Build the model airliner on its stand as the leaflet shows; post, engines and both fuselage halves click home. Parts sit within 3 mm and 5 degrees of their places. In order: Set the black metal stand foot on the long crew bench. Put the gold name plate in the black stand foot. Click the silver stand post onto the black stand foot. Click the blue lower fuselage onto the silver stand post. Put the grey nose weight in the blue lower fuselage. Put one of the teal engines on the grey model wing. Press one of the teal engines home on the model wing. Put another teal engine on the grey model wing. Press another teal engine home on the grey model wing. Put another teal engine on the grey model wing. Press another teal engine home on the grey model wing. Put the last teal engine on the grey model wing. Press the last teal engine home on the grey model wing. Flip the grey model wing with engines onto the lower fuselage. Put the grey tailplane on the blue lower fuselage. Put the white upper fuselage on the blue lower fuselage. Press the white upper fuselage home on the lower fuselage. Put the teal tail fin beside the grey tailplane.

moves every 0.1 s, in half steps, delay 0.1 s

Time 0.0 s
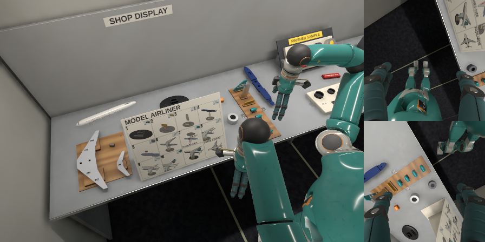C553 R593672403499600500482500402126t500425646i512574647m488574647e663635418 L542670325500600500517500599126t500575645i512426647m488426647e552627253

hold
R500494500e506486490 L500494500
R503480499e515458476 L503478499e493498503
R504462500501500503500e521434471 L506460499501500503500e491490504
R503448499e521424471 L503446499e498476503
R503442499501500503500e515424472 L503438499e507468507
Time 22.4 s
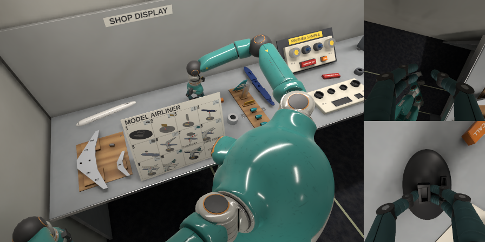C553 R512724453505600498582495443021t500481645i512519647m488519647e579640455 L404707273503600495449506586025t500522645i512479647m488479647e461631234

Rt500495500i500505500m500505500
Rt500493500i500506500m500506500
R500500500t500492501i500504500m500504500
Rt500493501
Rt500494501
R500496500t500494501
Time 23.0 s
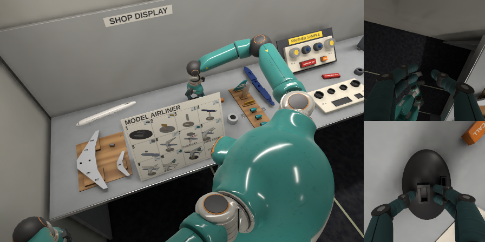C553 R512724453505600498582495443034t500474645i512525647m488525647e579640455 L404707273503600495449506586025t500522645i512479647m488479647e461631234

R500478500
R498458501t500499500
R498436501t500503500
R500426500t500504500
R500428500
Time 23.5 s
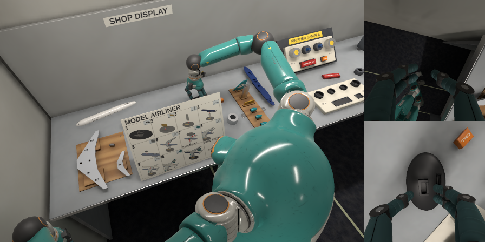C553 R512714453505600498582495443038t500471646i512525647m488525647e580636454 L404707273503600495449506586025t500522645i512479647m488479647e461631234

R501436502t500502500
R500446500
R500460500
R500472500
R498484501
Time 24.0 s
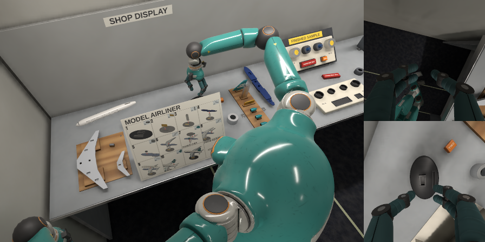C553 R512699452505600498582495443035t500473646i512525647m488525647e583630453 L404707273503600495449506586025t500522645i512479647m488479647e461631234

R498492501
hold
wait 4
R501502502
hold
hold
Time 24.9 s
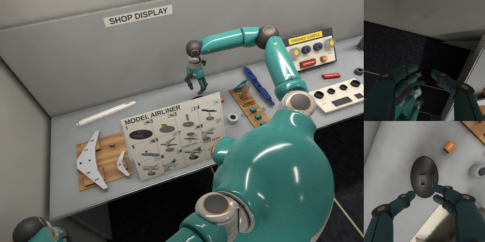C553 R512698453505600498582495443035t500473646i512525647m488525647e583629453 L404707273503600495449506586025t500522645i512479647m488479647e461631234

hold
B500499498
B500495491
B500488478
B500480464
B500474453
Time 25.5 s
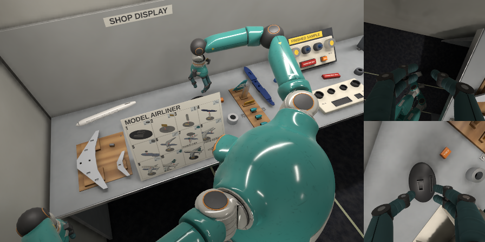C553 R519698457505600498579495439035t500473646i512525647m488525647e588629454 L403707282503600495453505588025t500522645i512479647m488479647e460631239

B500470446
B499467442
B499468443
B499471447
B500475454
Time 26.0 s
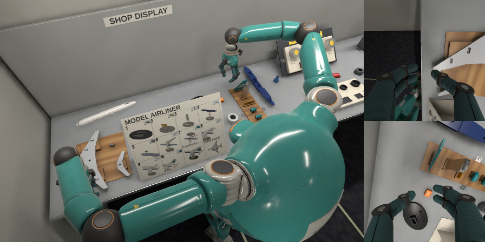C553 R560698476504600496565495424035t500473646i512525647m488525647e625629459 L410707329501600494472506596025t500522645i512479647m488479647e456631273

B500481465
B500489479
B500496491
hold
hold
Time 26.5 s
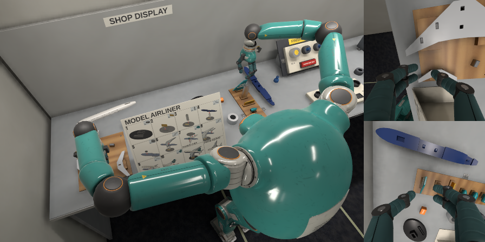C553 R579698481504600496558495419035t500473646i512525647m488525647e645629458 L416707348501600494481506598025t500522645i512479647m488479647e456631293

hold
R502500501
hold
hold
R500498497t500501500i500499500m500499500
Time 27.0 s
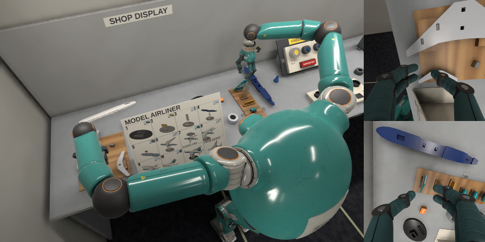C553 R578698481504600496558495419035t500473646i512525647m488525647e645629458 L416707348501600494481506598025t500522645i512479647m488479647e456631292

R508490486499504504500t500505500i500495500m500495500
R518480471498508509500
R529474451495512516500t500506500i500495500m500495500
R536478436492516522500t500506500i500495500m500495500
R542492426493520525500t500504499i500497499m500497499
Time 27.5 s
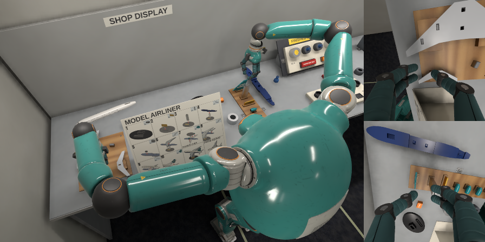C553 R582694473495600494553498415024t500479646i512520647m488520647e653627455 L416707348501600494481506598025t500522645i512479647m488479647e456631292

R539510419490522525500t500515494i500488496m500488496
R529532431488520524500t500505498i500496499m500497499
R516548451491516521500t500512495i500490497m500491497
R507552469493510515500t500498502i500501501m500501501
R502546481494506511500t500493503i500504502m500503502
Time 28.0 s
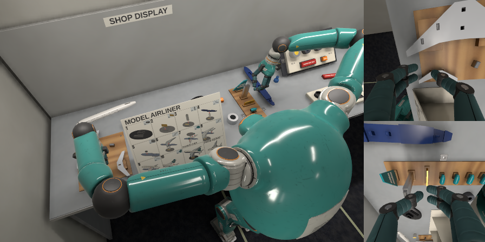C553 R589701456472596490537501407003t500491642i512511644m488511644e675629445 L416707348501600494481506598025t500522645i512479647m488479647e456631292

R502534488495504506500t500491504
R501520493497504503500
R500510497
R498504499m500501500
R500502500
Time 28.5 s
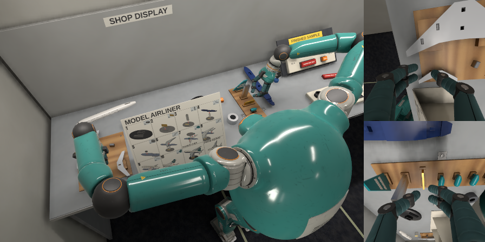C553 R589707453468594488534500406015t500483645i512516646m488515646e678632444 L416707348501600494481506598025t500522645i512479647m488479647e456631292

hold
hold
hold
R500518503
R500536503e491506508
R500548503497498500500e488510511
